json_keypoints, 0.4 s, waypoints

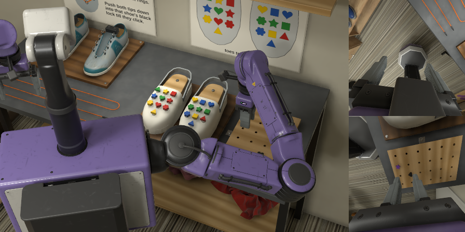R 294 -481 149, 0 0 -100, 83 -56 0, 29. L 439 175 246, 0 0 -100, 0 -100 0, 94. Base. Camera -782 -146 1263, 71 -8 -70, -15 -99 -4
{"right": {"points": [294.3, -481.0, 268.7, 273.5, -467.4, 148.7, 314.3, -495.3, 148.7]}, "left": {"points": [438.6, 175.5, 366.4, 438.8, 118.5, 246.4, 438.6, 232.5, 246.4]}, "base": [0.0, 0.0, 0.000]}

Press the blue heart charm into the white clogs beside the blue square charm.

{"done": true}
